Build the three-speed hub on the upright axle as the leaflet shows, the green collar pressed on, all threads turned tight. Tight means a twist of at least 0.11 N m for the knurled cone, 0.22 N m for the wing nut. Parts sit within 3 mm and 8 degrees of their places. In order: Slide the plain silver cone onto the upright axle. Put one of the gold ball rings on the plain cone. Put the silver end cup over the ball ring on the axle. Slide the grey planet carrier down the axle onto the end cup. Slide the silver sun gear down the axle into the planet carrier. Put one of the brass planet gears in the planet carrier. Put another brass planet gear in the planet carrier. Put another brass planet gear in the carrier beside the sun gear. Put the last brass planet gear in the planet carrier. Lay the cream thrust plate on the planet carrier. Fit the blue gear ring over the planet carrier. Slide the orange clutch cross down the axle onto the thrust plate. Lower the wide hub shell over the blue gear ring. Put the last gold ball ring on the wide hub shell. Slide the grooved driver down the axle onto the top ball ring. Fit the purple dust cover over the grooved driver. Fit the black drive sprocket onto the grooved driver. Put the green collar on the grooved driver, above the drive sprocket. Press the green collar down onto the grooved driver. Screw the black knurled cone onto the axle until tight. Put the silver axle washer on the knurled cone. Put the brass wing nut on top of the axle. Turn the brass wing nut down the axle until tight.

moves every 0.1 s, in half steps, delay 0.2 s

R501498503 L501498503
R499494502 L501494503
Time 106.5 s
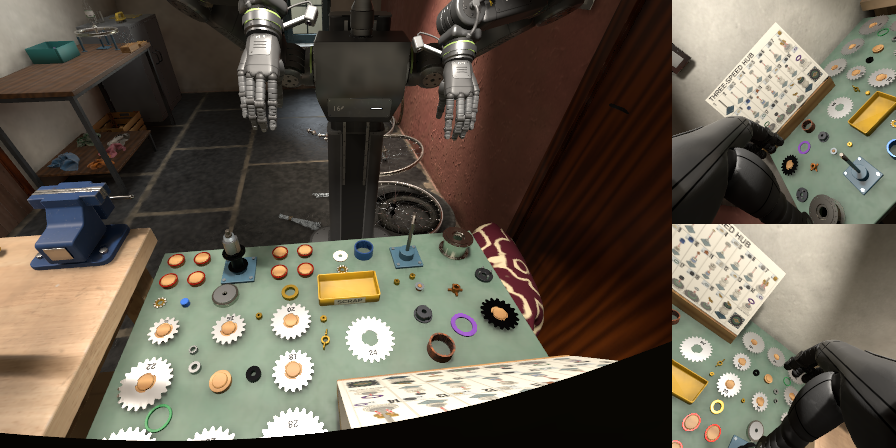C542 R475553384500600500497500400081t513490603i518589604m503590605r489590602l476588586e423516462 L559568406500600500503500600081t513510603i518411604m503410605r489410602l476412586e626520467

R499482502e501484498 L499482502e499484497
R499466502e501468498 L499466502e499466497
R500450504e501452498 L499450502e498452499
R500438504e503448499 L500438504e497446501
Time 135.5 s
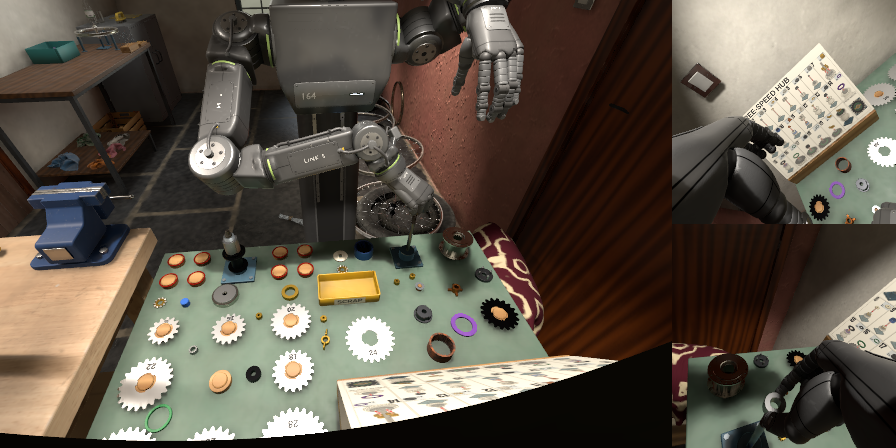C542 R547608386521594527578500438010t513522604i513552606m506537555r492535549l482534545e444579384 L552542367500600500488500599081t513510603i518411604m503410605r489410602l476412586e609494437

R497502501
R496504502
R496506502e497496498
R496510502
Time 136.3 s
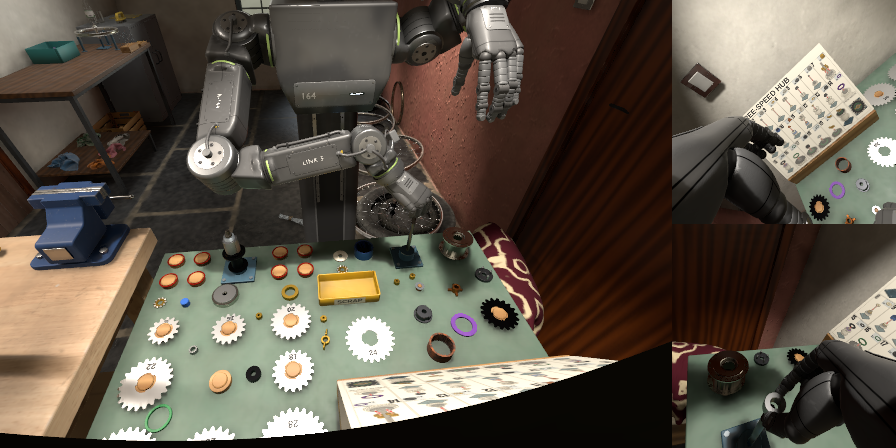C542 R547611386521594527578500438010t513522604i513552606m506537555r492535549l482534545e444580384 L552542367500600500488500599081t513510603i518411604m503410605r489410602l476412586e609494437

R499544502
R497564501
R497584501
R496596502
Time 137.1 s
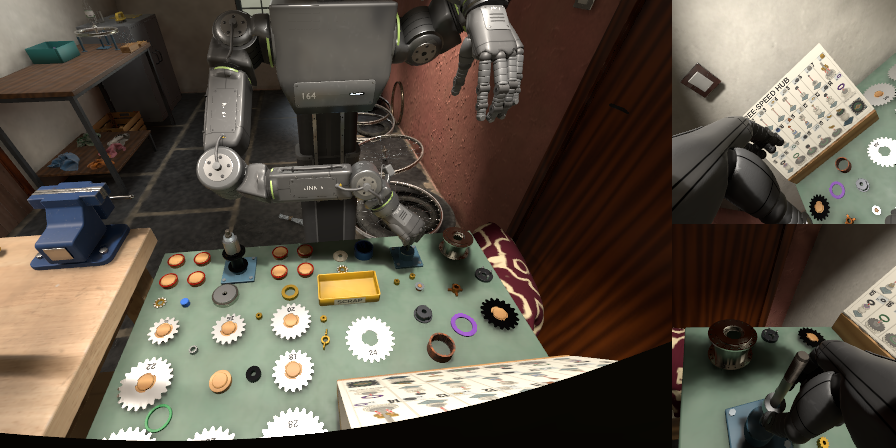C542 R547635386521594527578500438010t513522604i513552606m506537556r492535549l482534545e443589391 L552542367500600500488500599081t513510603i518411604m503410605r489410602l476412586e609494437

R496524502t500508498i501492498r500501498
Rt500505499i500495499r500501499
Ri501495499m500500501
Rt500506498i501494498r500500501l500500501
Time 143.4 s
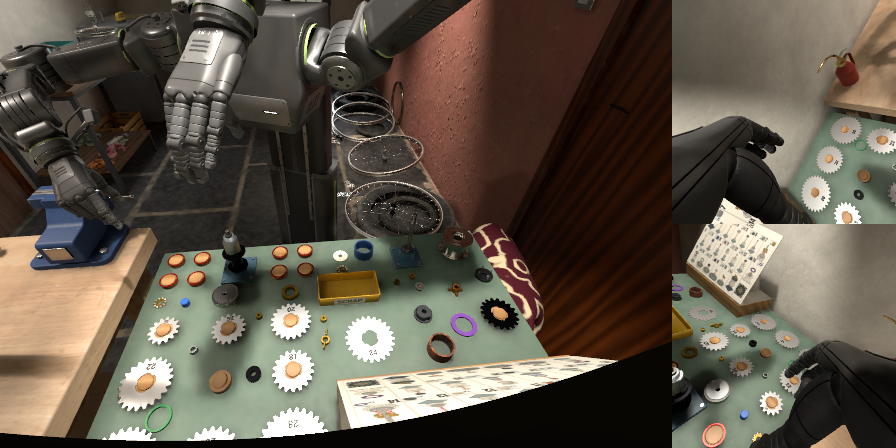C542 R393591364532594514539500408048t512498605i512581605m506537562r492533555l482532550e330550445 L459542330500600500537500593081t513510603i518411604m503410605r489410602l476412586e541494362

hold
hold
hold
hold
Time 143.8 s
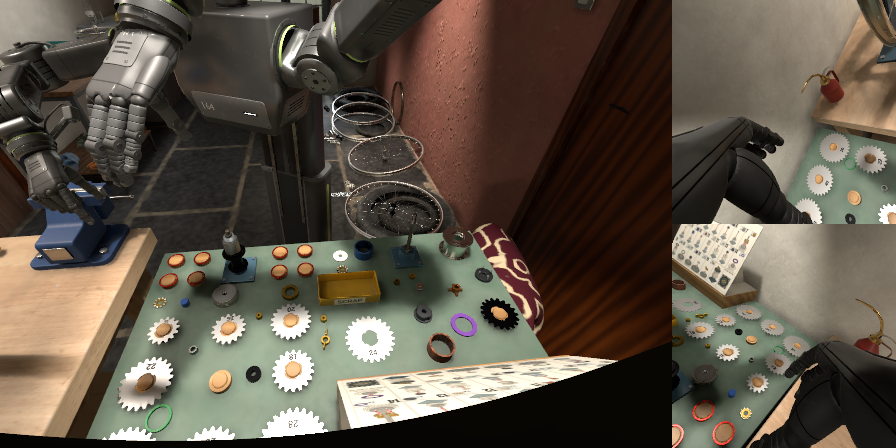C542 R386591366532594512535500406048t512498605i512581605m506537562r492533555l482532550e327550448 L450542329500600500541500591081t513510603i518411604m503410605r489410602l476412586e536494359

R496500500
hold
hold
hold
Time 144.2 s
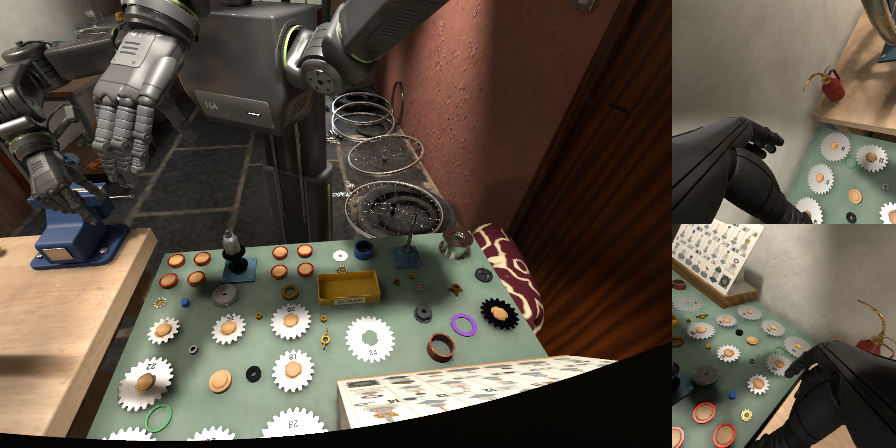C542 R386591366532594512535500406048t512498605i512581605m506537562r492533555l482532550e327551448 L451542329500600500541500591081t513510603i518411604m503410605r489410602l476412586e536494359

hold
Li499500500m500504500r500501500
Li498500500m500524497r500515501l500505502
Li496500500m501545480r500540492l503528506
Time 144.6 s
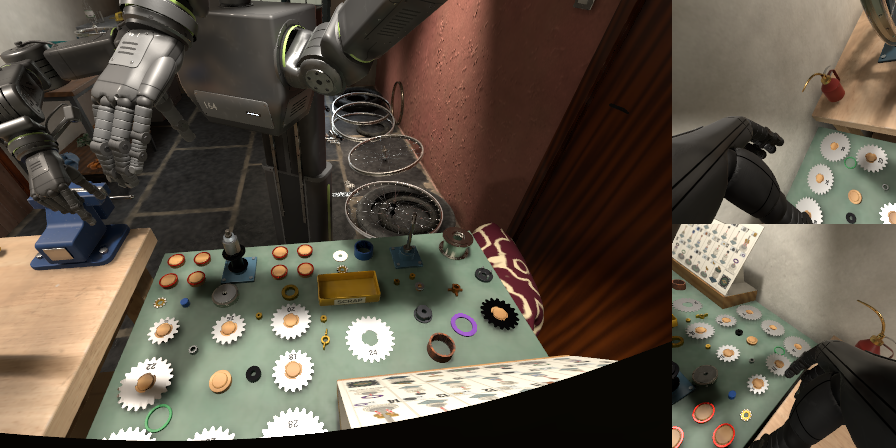C542 R386591366532594512535500406048t512498605i512581605m506537562r492533555l482532550e327551448 L451542329500600500541500591081t513510603i518411604m503410605r489410602l476412586e536494359

Li496500500m501545466r502553468l506550491
Lm501527462r502538454l506548467
Lm500509476l502527462
Lm501502490l501505474
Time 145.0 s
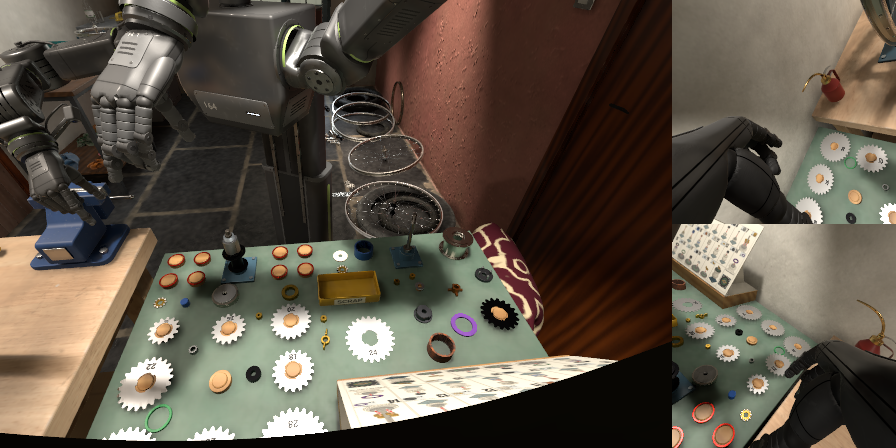C542 R386591366532594512535500406048t512498605i512581605m506537562r492533555l482532550e327551447 L451542329500600500541500591065t513510603i514411604m504454587r490451593l480441591e536494359

Lm501501497l500499492
L501502503t500498501i500502501r500500498l501499496
L493516505t500493501i500507499m500500499
L483538509t500490498i500512494
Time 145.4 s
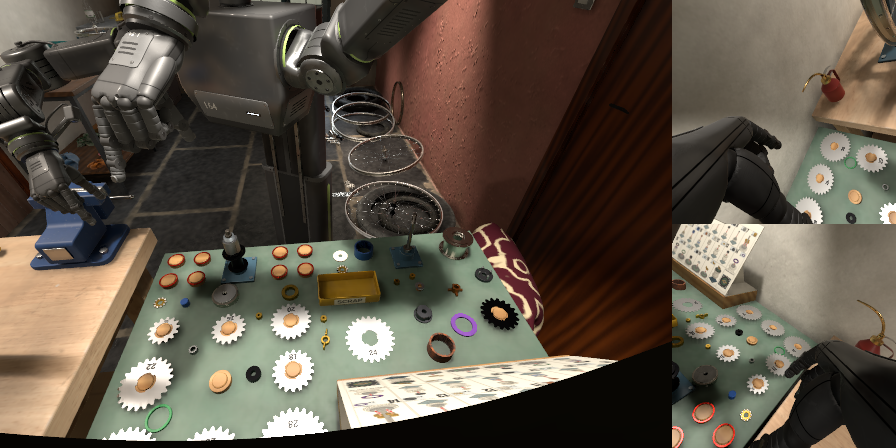C542 R386591366532594512535500406048t512498605i512581605m506537562r492533555l482532550e327551447 L451542329500600500541500591060t513511603i513412604m505463563r491466557l482468553e536494359

L470566512501504503500t500488494i500513489l500500499
L459588515501510505500i500511488
L451602520504514509500i500509492
L450610522506518510500i500503496e458546445
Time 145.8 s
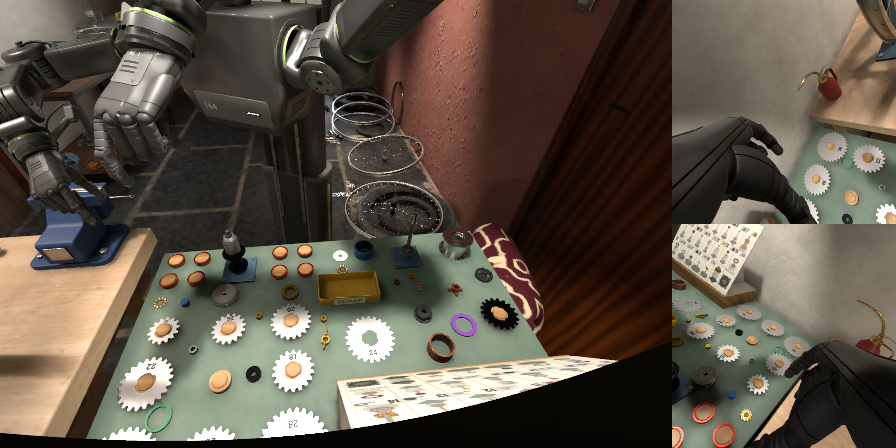C542 R386591366532594512535500406048t512498605i512581605m506537562r492533555l482532550e327551447 L447550330499600500542500591038t514496603i513428597m505463562r491466555l482467550e532495355

L449612524506518513500t499504490i500502499e455556442
L447614524506518513500t499500488i500502500
L447612524506518513500t500492491
L447612524506518513500t500494500i501506499
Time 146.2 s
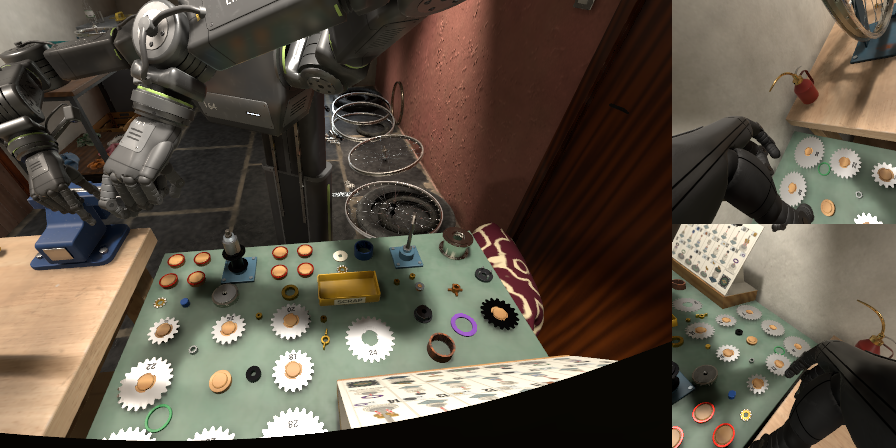C542 R386591366532594512535500406048t512498605i512581605m506537562r492533555l482532550e327551447 L439567333495600503550500587033t513494599i513433591m505463562r491466555l482467550e526500348

L447612524507518511500t499502499i500501500
L446614526507520511500t500499498i500499500e443580458
L447614524507520511500t500500496e442584464
L447614524507518511500t501497497e444590470
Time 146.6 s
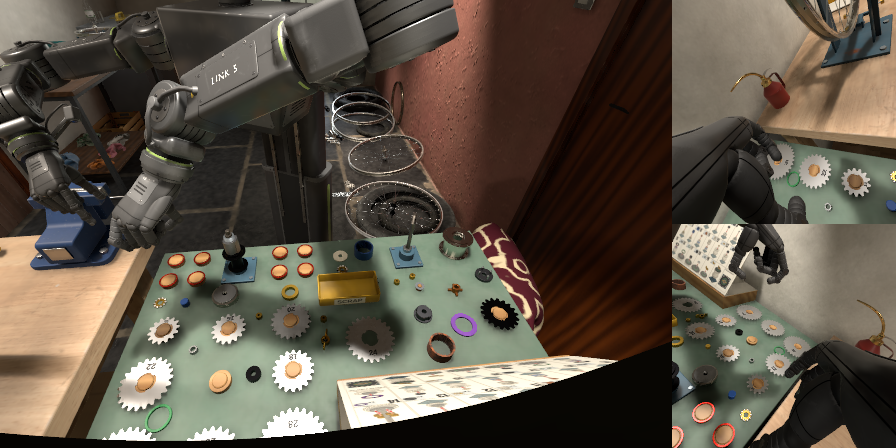C542 R386591366532594512535500406048t512498605i512581605m506537562r492533555l482532550e327550448 L428589337489599509560499580027t513490594i514437591m505463562r491466555l482467550e513515337

L448612525507518511500t500497499i500501500e447596476
L448612525507518511500t500488498i501511497m500500499r500500499l500500499e450598483
Re501504498 L447612524507518511500t499500500i500499500m500500501r501500500l501500500e450602490
L447614524507518511500t500501501m500500501e451604497
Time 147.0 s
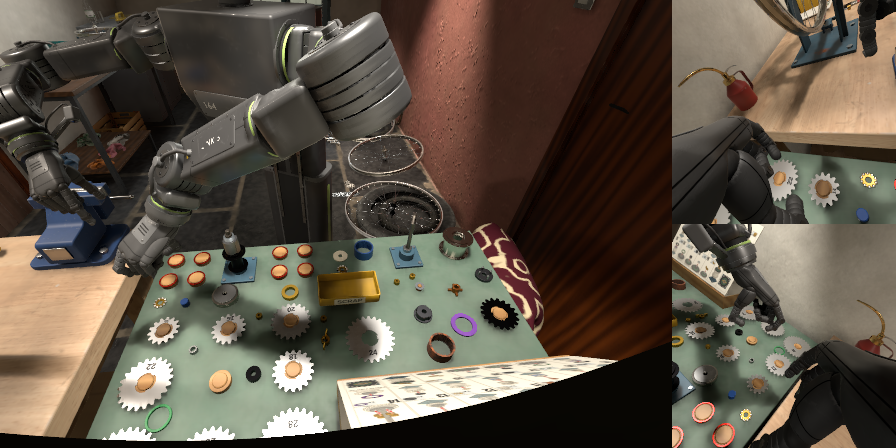C542 R386591366532594512535500406048t512498605i512581605m506537562r492533555l482532550e327550448 L418609342485598516569499573024t513487590i513436591m505463562r491466555l482467550e504531333

L447612524508518509500t500504501i499494502r500500501e450598503
L449608524508518509500e450596510
L458592520507514508500e460582514
L469574517505510507500
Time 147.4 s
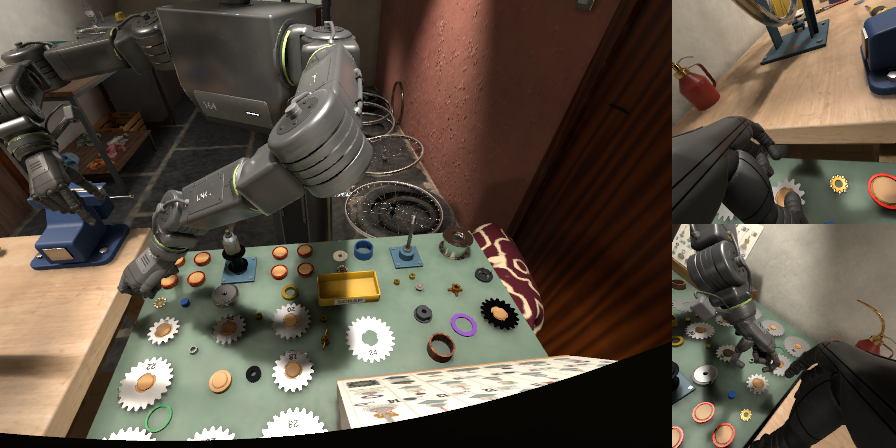C542 R386591366532594512535500406048t512498605i512581605m506537562r492533555l482532550e327551448 L410626346482596522575499566023t513485591i513436591m505463563r492466555l483468550e497544333

L482546511502506504500m500500499
hold
hold
L502500501
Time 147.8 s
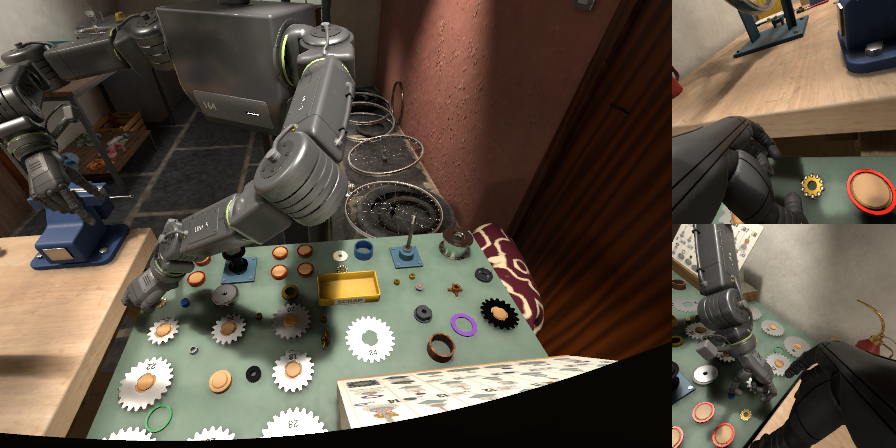C542 R386591366532594512535500406048t512498605i512581605m506537562r492533555l482532550e327551448 L403640349480594527580500560024t513486591i513435592m505463563r492466556l483467550e491556335

hold
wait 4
L504496500
hold
hold
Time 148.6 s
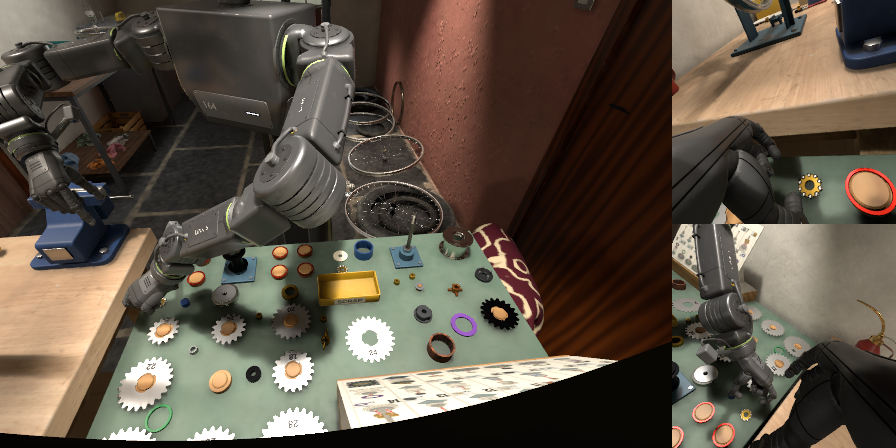C542 R386591366532594512535500406048t512498605i512581605m506537562r492533555l482532550e327551448 L403641349480594527580500560024t513486591i513435592m505463562r492466556l483467550e491557335

hold
L496518507502504501500
L489538512502508501500
L487548515499510502500
L488548514
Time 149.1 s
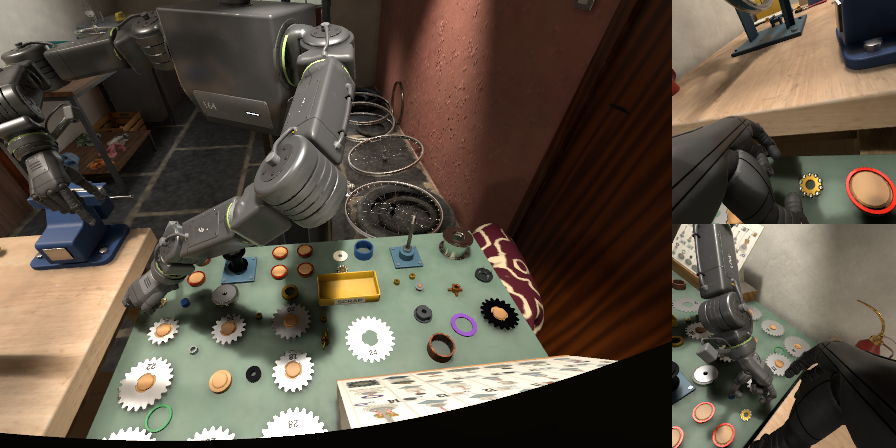C542 R386591366532594512535500406048t512498605i512581605m506537562r492533555l482532550e327551448 L403641349480594528581500559024t513486591i513435592m505463562r492466556l483467550e490557335

L492540514500504500500
L496532511
L498518508
hold
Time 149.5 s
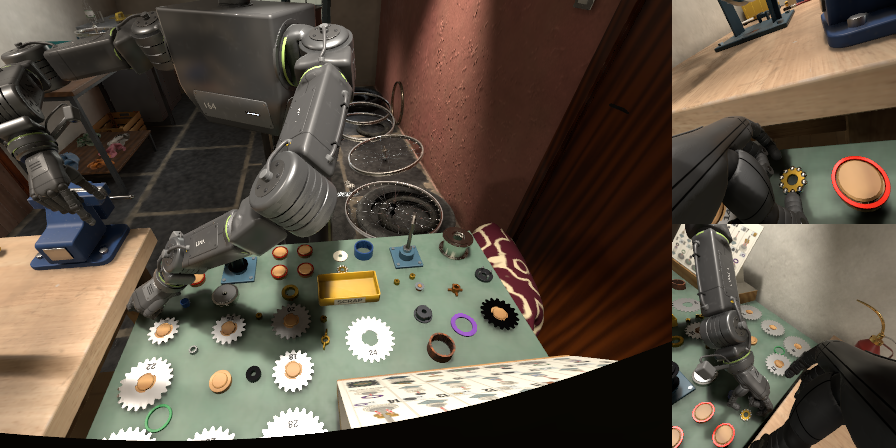C542 R386591366532594512535500406048t512498605i512581605m506537562r492533555l482532550e327551448 L400650352481594529583500555024t513486591i513435592m505463562r492466556l483467550e487565338

hold
Lt500498500i500503500
Lt501496500i501505500
hold
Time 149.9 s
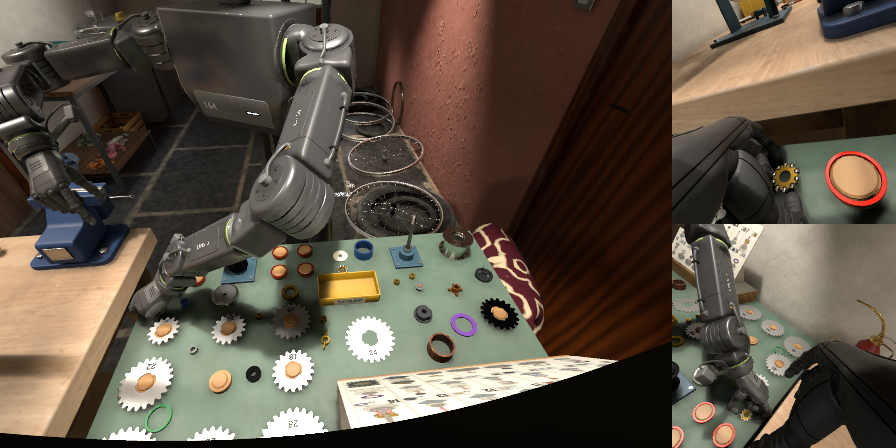C542 R386591366532594512535500406048t512498605i512581605m506537562r492533555l482532550e327551448 L400651352481594529583500555023t513486590i513436591m505463562r492466556l483467550e486566338

Li501504501
Lt500497501i500504501
Li500504501
Lt500499500i500502500
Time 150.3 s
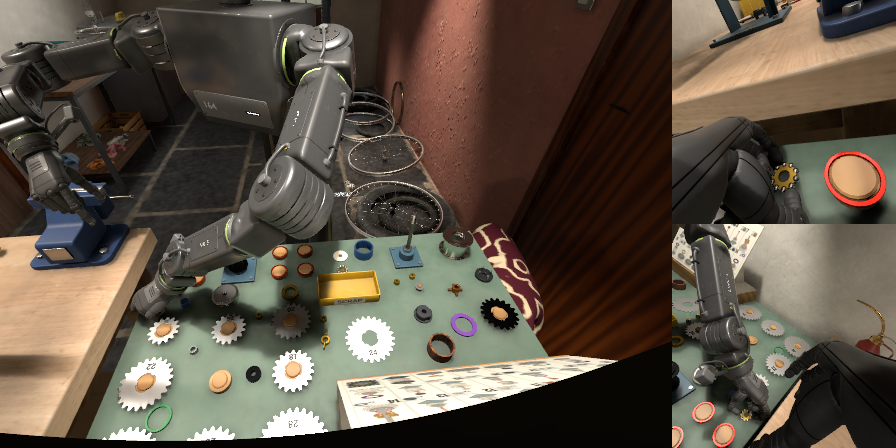C542 R386591366532594512535500406048t512498605i512581605m506537562r492533555l482532550e327551448 L400652352481594529583500555018t514483590i514441591m505463562r492466556l483467550e486566339

Lr500500499
Lt500497499i501503498m500500497r500500497l500500498
Li500503499
Lt499496499i500505499l500500498
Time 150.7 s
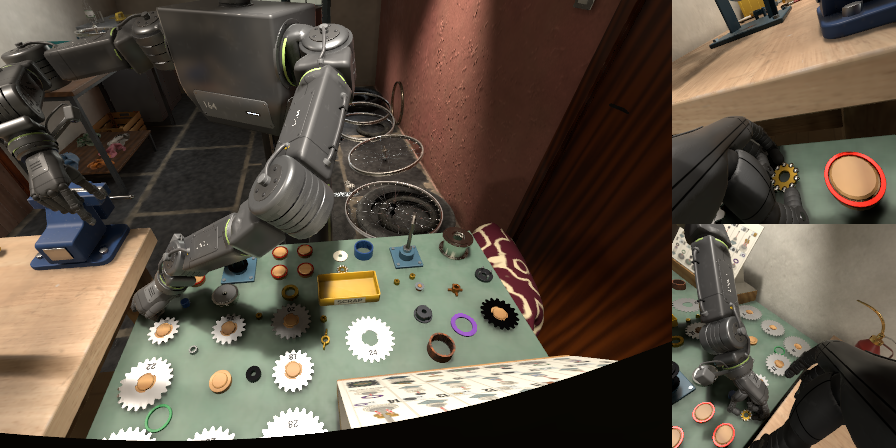C542 R386591366532594512535500406048t512498605i512581605m506537562r492533555l482532550e327551448 L400652352481594529583500555016t514482590i514442591m505463562r492466555l483467550e486566339

Lm500500497r500500498l501500498
hold
hold
L502494501m500500497r500500498l500500498
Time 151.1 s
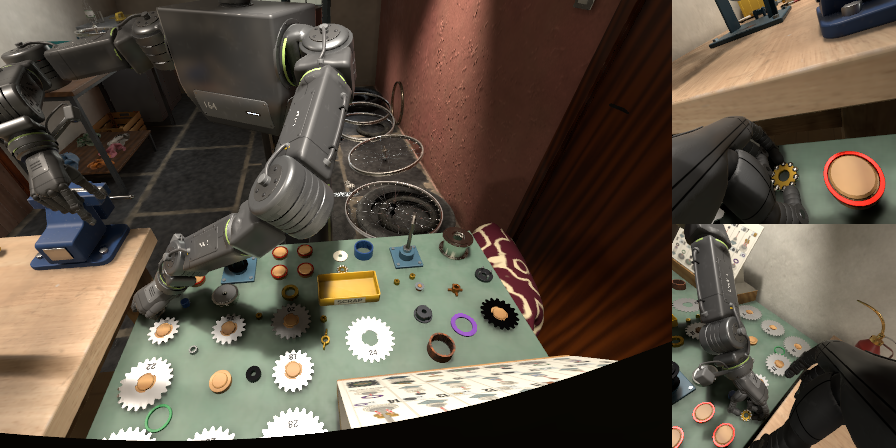C542 R386591366532594512535500406048t512498605i512581605m506537562r492533555l482532550e327551448 L400652353481594529583500555015t514480590i514442591m505463559r492466553l482467548e486566339

L503486499
L505474499499506502500t500498499i501504499r500499498
L509464496499512502500t500499500l500499499
L519448490500522500500m500500501l500499500
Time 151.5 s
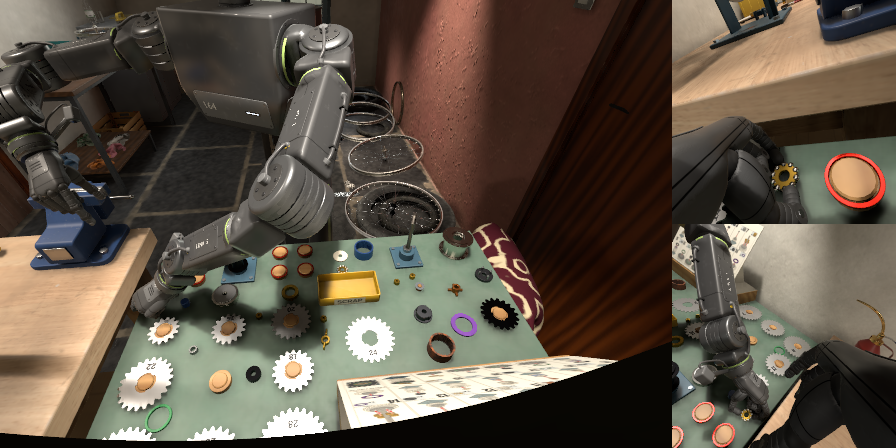C542 R386591366532594512535500406048t512498605i512581605m506537562r492533555l482532550e327551448 L400650352481594529584500554015t514480590i514442592m505463555r492466550l482467545e487564338

L530434485500530500500m500500502r500499501
L539424476500536500500i500503499
L544418472500540500500
L545416471501542498500t499498499
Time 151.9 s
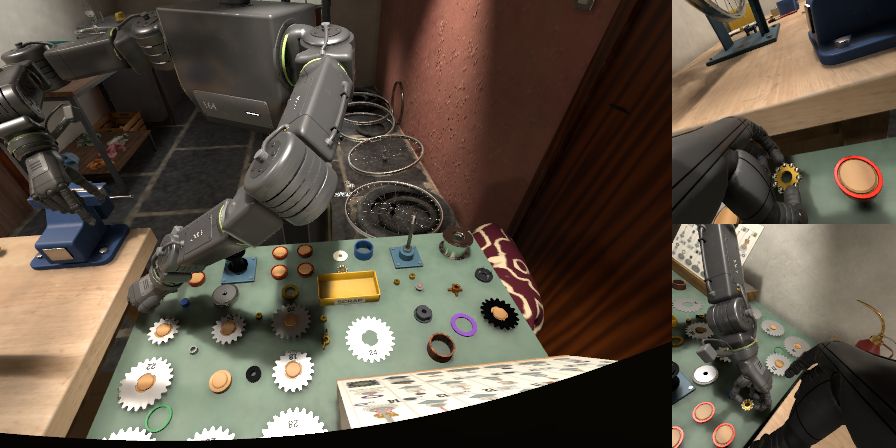C542 R386591366532594512535500406048t512498605i512581605m506537562r492533555l482532550e327551448 L404640350486594531591501541015t514480591i515443592m505463556r492465550l482466545e488551334

L546414469501544498500i501504499
L542412467501544498500t500497498m500500499r500500499e487386511
L541412466500544500500i501505498l500499499e500410512
L539416465501544498500m500499498r499500498e510432510
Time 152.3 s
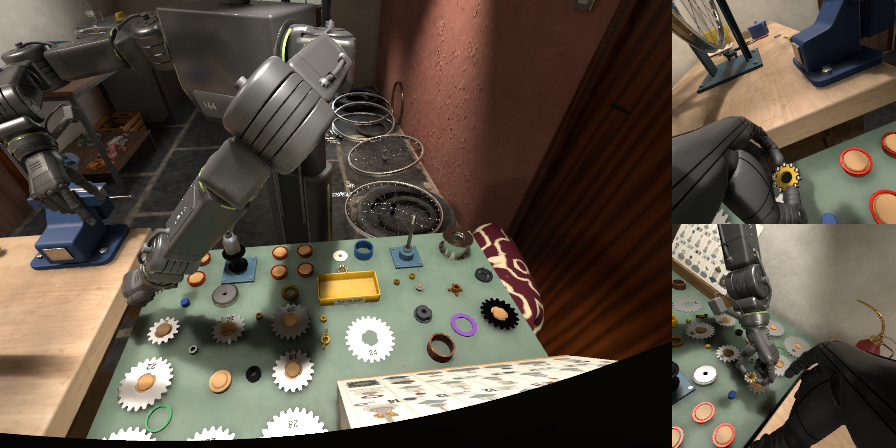C542 R386591366532594512535500406048t512498605i512581605m506537562r492533555l482532550e327551448 L411625345493594533599501516015t514480591i515443592m505463556r492465550l482466545e487529334

L537420464501542498500e516448509
L531432470501536498500e515466506
L526446476501528498500e514480504
L515466486e509494501
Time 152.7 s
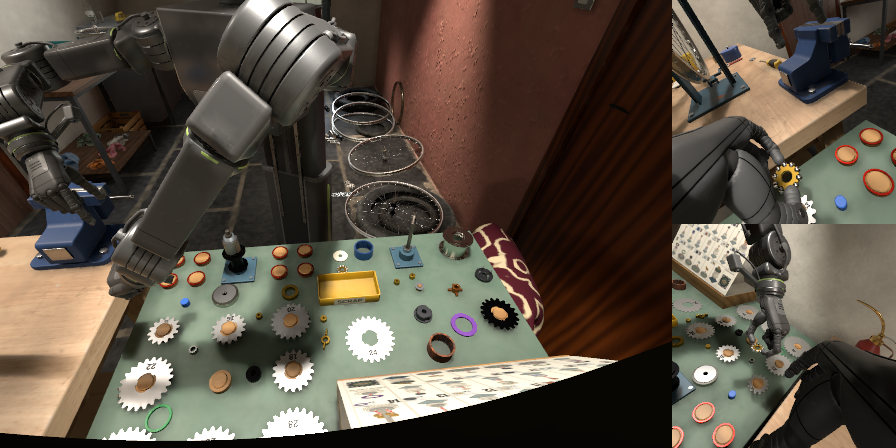C542 R386591366532594512535500406048t512498605i512581605m506537562r492533555l482532550e327551448 L417613339501594534600501494015t515480591i515443592m505462555r491465549l482465544e489521335

L508484493499508497500t499498499i500504499e503500499
Lt499499499i500503499m500501501e498504499
Lr500500501l500501501
Lm500501502
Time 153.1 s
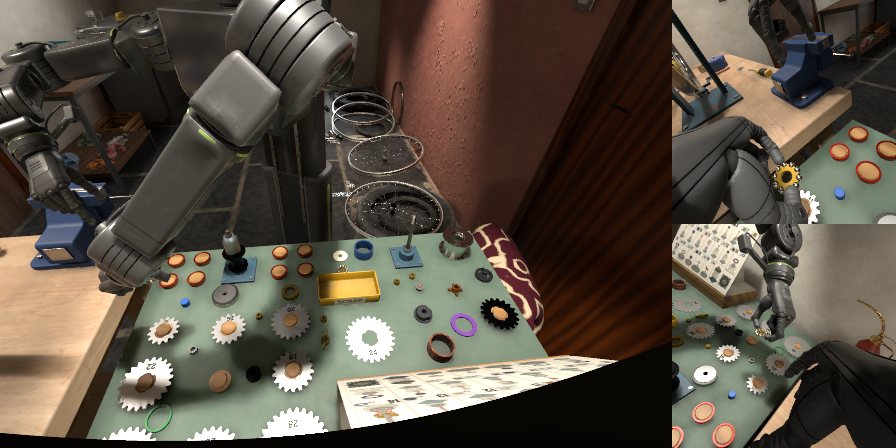C542 R386591366532594512535500406048t512498605i512581605m506537562r492533555l482532550e327551448 L419607336505594534599500484015t514480591i514443592m505462554r491465549l482465544e491518336

Lr500500502
B499501503
B496503510
B491507521
B486510533
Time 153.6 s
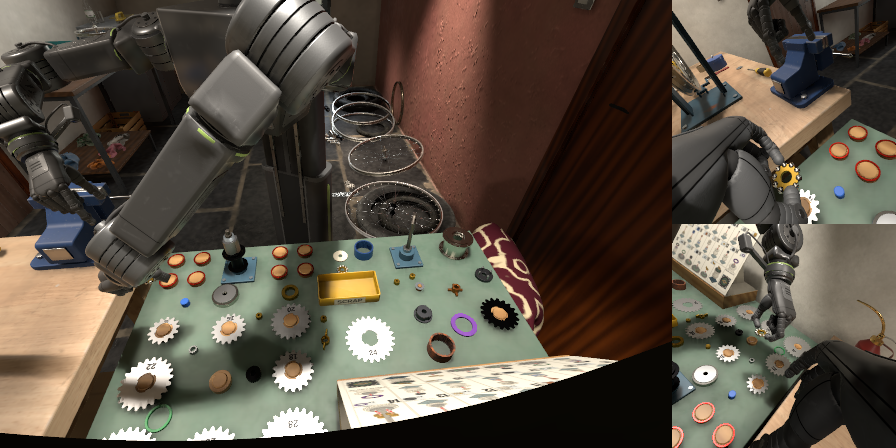C542 R387591366532594512536500407048t512498605i512581605m506537562r492533555l482532550e328551446 L420607336506594534599500485014t514480591i514443592m505464556r491465551l482466545e493518337

B481513543
B477516552
B474519560
B472520567
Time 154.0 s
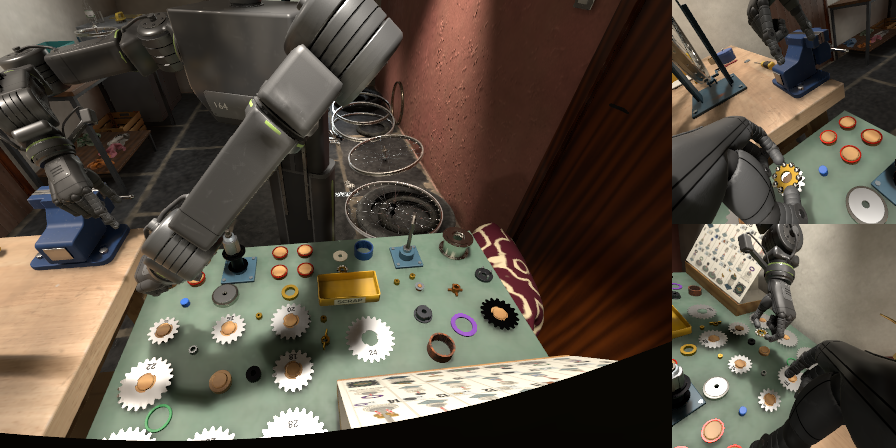C542 R400591363531594515544500410048t512498605i512581605m506537562r492533555l482532550e334551439 L436607337503594534600500494014t514480591i514443592m505464556r491465551l482466545e508518343

B469521572
B467522575
B467523576
B467523576
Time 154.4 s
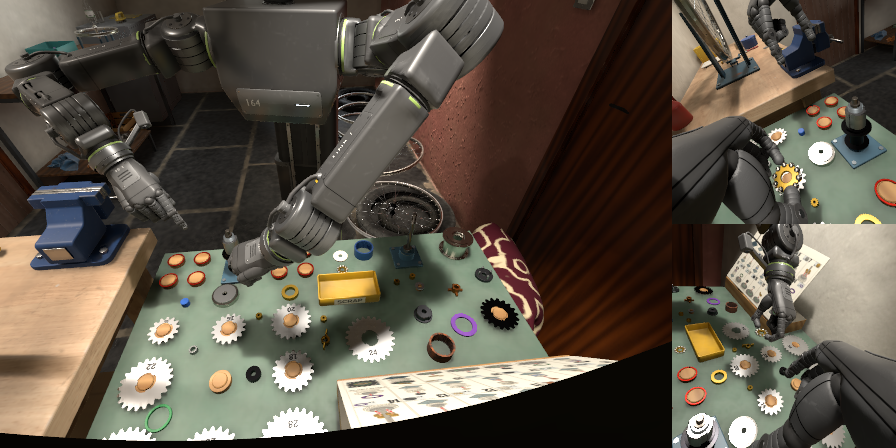C542 R436591362526594522563500423048t512498605i512581605m506537562r492533555l482532550e356551418 L476608344495594534599500517014t514480591i514443592m505464556r491465551l482466545e549518371

B468522575
B469521571
B471519566
B474517559
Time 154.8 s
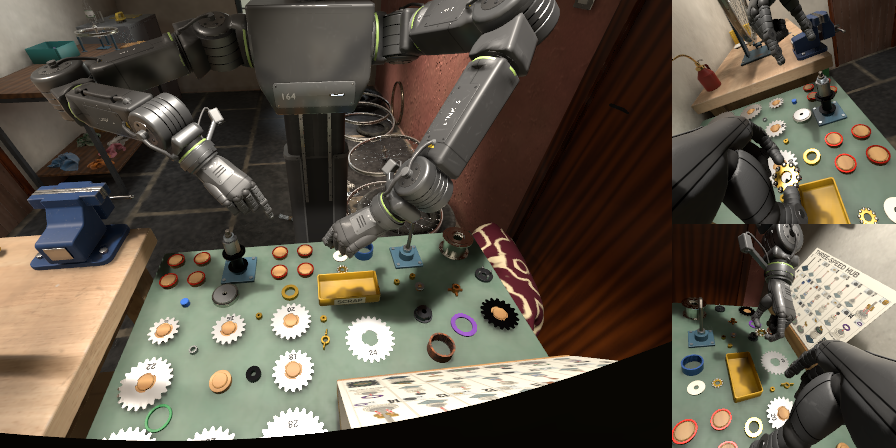C542 R467591368521594527578500437048t512498605i512581605m506537562r492533555l482532550e374551408 L510607359488594532593500537014t514480591i514443592m505464556r491465551l482466545e572518395

B478515551
L497500501500500500500 B483513541
B487510531
B492506521
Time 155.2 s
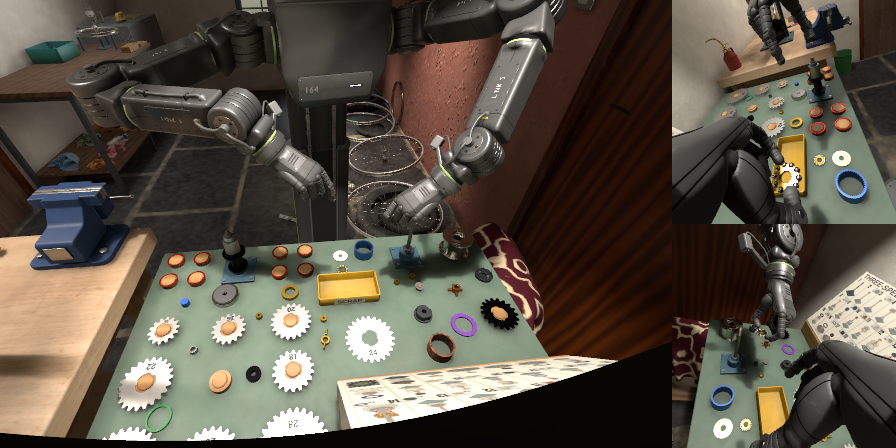C542 R495591380516594530589500454048t512498605i512581605m506537562r492533555l482532550e398551400 L539607380481594528584500555014t514480591i514443592m505464556r491465551l482466545e594518430

B496503510
L496498500
hold
hold
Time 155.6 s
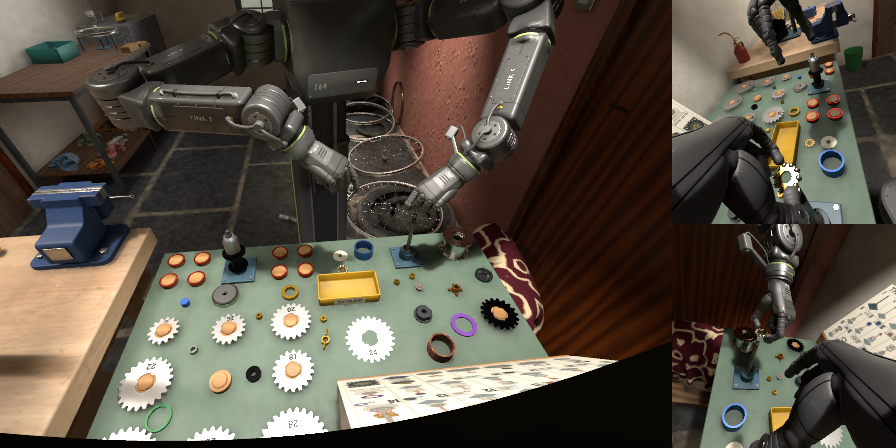C542 R502591383514594531591500459048t512498605i512581605m506537562r492533555l482532550e402551399 L546607386480594527581500559014t514480591i514443592m505464556r491465551l482466545e597518436

hold
hold
L502504508
L503508511
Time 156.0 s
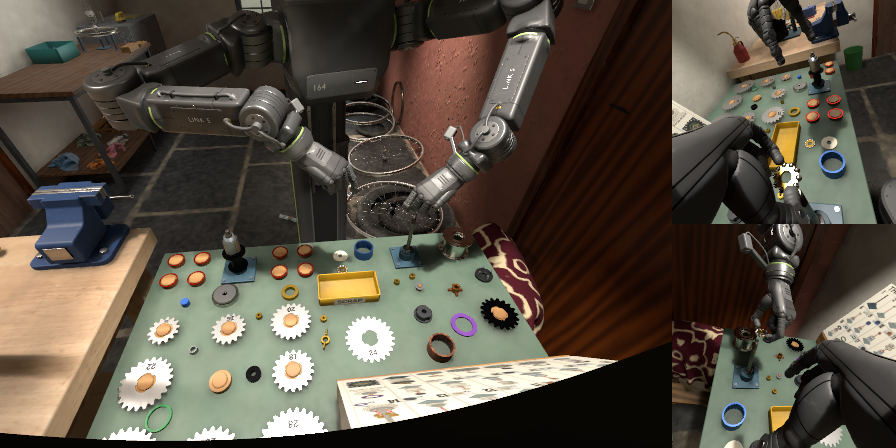C542 R502591383514594531591500459048t512498605i512581605m506537562r492533555l482532550e402551399 L546607386480594528581500559014t514480591i514443592m505464556r491465551l482466545e597518436

L503516511e513520505
L504520509500498500500e514526504
L503516506
hold
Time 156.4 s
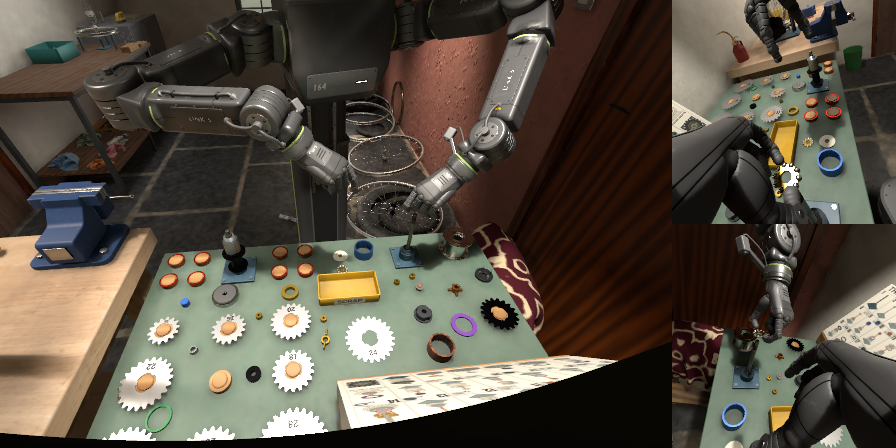C542 R502591383514594531591500459048t512498605i512581605m506537562r492533555l482532550e402551399 L546609387480594528581500559014t514480591i514443592m505464556r491465551l482466545e598519437

hold
hold
L499502497
L500504496
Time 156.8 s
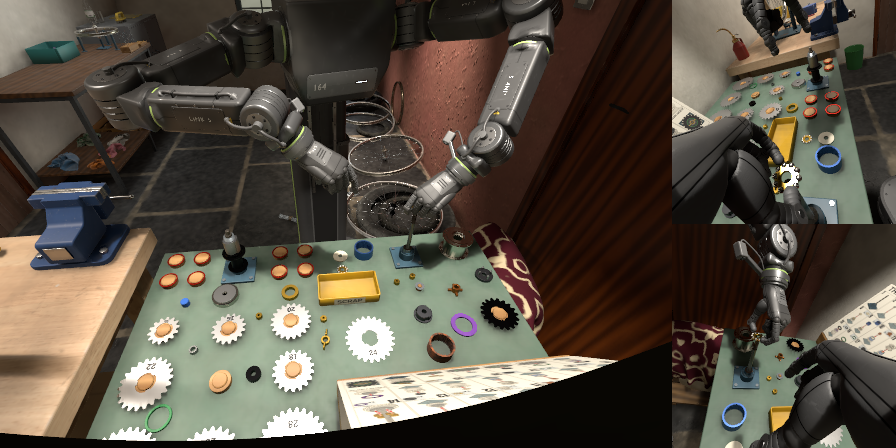C542 R502591383514594531591500459048t512498605i512581605m506537562r492533555l482532550e402551399 L546611387480594527580500560014t514480591i514443592m505464556r491465551l482466545e600521437

L500508496e505522499
L500510500
L501512503
L501514503
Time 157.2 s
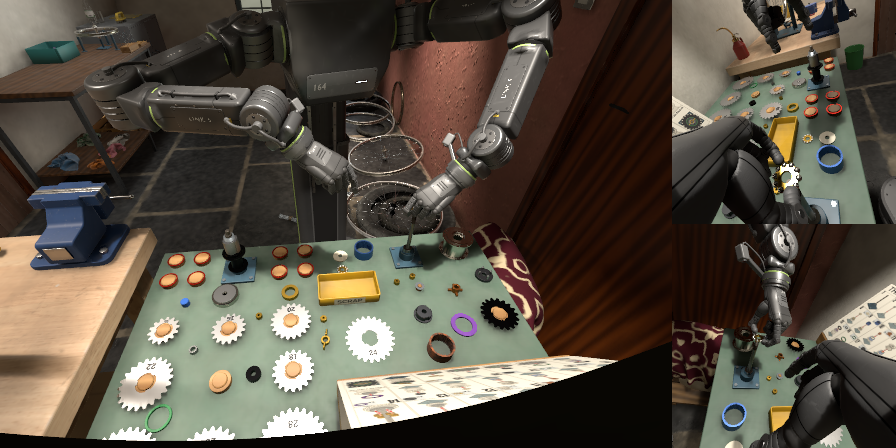C542 R502591383514594531591500459048t512498605i512581605m506537562r492533555l482532550e402551399 L546612386480594528580500559014t514480591i514443592m505464556r491465551l482466545e599523437

L501518503e505526499
L501526503e509536501
L499542502e511552502
L499558502e509566501
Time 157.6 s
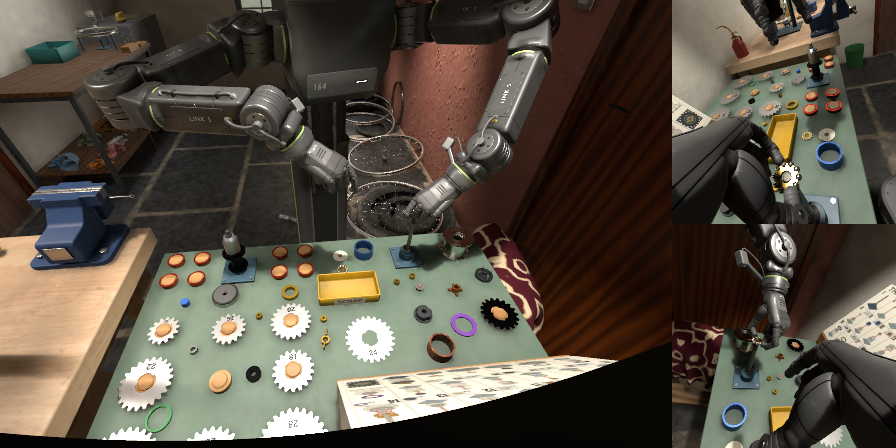C542 R502591383514594531591500459048t512498605i512581605m506537562r492533555l482532550e402551399 L546615386480594528580500560014t514480591i514443591m505464556r491465551l482466545e601527437

Re504500498 L499578502e504584498
L499592502e496590495
L499592502e488582493
L499584502e483572493
